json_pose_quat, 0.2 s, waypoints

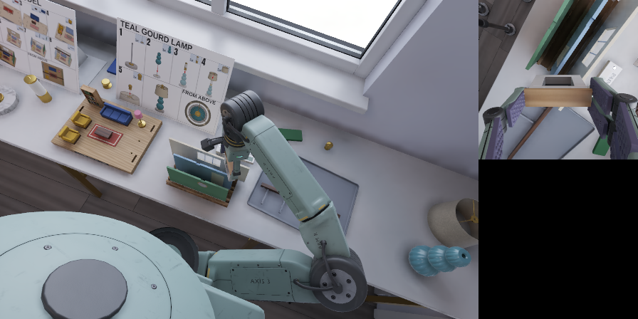R 535 -34 219, 0 -1 -100, 83 55 0, 74. Base. Camera 211 -86 911, 44 4 -90, 34 -93 12
{"arm": {"position": [0.535, -0.034, 0.219], "rotation": [0.002, 0.473, 0.881, -0.002], "gripper": 0.074}, "base": [0.000, 0.000, 0.000]}

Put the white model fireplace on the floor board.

{"arm": {"position": [0.537, 0.025, 0.219], "rotation": [-0.002, 0.523, 0.852, 0.001], "gripper": 0.065}}
